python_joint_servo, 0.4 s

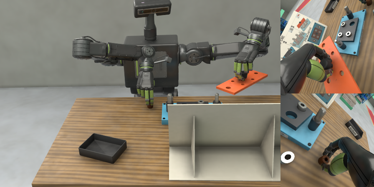R joints 117 15 -93 131 -101 93 -63, 332 8 34, -1 0 -100, 100 -2 -1, 20, tips 14 28 124, 24 63 126, 6 63 125, -10 43 56, -22 42 51. L joints -3 94 40 103 115 -89 -25, 368 411 163, 9 7 -99, -71 70 -1, 13, tips 16 -31 123, 24 -60 125, 5 -60 125, -10 -43 56, -22 -41 51. Torso joints 244. Base. Camera 1757 111 780, -89 -9 -44, -7 100 -6
right.servo_j([2.036, 0.255, -1.626, 2.280, -1.760, 1.617, -1.101])
right.gripper.move(0.020)
right.move_thumb(0.014, 0.028, 0.124)
right.move_index(0.024, 0.063, 0.126)
right.move_middle(0.006, 0.063, 0.125)
right.move_ring(-0.010, 0.043, 0.056)
right.move_little(-0.022, 0.042, 0.051)
left.servo_j([-0.047, 1.638, 0.705, 1.794, 2.002, -1.550, -0.435])
left.gripper.move(0.013)
left.move_thumb(0.016, -0.031, 0.123)
left.move_index(0.024, -0.060, 0.125)
left.move_middle(0.005, -0.060, 0.125)
left.move_ring(-0.010, -0.043, 0.056)
left.move_little(-0.022, -0.041, 0.051)
torso.move(0.244)
base.move(0.000, 0.000, 0.000)

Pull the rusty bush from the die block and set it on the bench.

right.servo_j([2.035, 0.263, -1.623, 2.284, -1.763, 1.609, -1.124])
right.gripper.move(0.022)
right.move_thumb(0.014, 0.026, 0.124)
right.move_index(0.024, 0.065, 0.126)
right.move_middle(0.006, 0.066, 0.125)
right.move_ring(-0.011, 0.043, 0.055)
left.servo_j([-0.045, 1.650, 0.710, 1.787, 2.012, -1.553, -0.434])
left.gripper.move(0.000)
left.move_thumb(0.017, -0.055, 0.114)
left.move_index(0.022, -0.047, 0.120)
left.move_middle(0.005, -0.049, 0.119)
left.move_ring(-0.010, -0.042, 0.056)
left.move_little(-0.021, -0.041, 0.051)
